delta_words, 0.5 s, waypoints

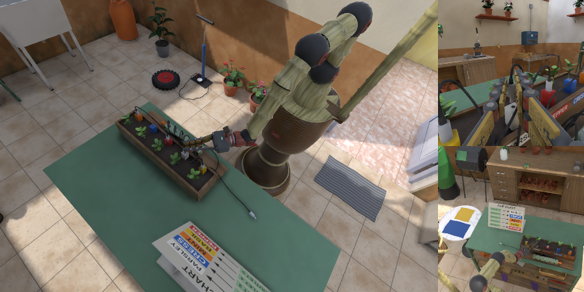R -65 746 467, -97 -1 -25, -25 -1 97, 12. Base. Camera 920, 8 84 54, 100 -9 0

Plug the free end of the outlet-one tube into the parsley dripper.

R left 1 down 10 away 3 close 12 B500500500
